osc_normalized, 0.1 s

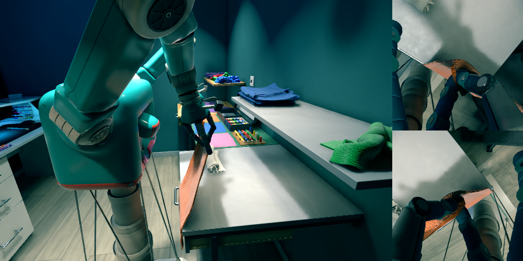R 322 -153 1060, 28 0 -96, -96 -10 -27, 0, tips 0 -10 122, 75 0 122, 0 4 126, -75 0 122. L 321 70 1060, 28 0 -96, 96 -7 28, 0, tips 0 5 124, 76 0 122, 0 -3 126, -85 0 118. Base. Camera 276 -725 1298, 4 94 -33, 100 -5 -3

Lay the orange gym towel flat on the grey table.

[0.098, 0.001, -0.089, -0.003, -0.055, 0.000, 1.00, 0.000, 0.000, 0.000, 0.000, 0.000, 0.000, 0.000, 0.000, 0.000, 0.000, 0.000, 0.000, 0.098, -0.001, -0.089, -0.001, -0.057, -0.001, 1.00, 0.000, 0.000, 0.000, 0.000, 0.000, 0.000, 0.000, 0.000, 0.000, 0.000, 0.000, 0.000, 0.000, 0.000, 0.000]
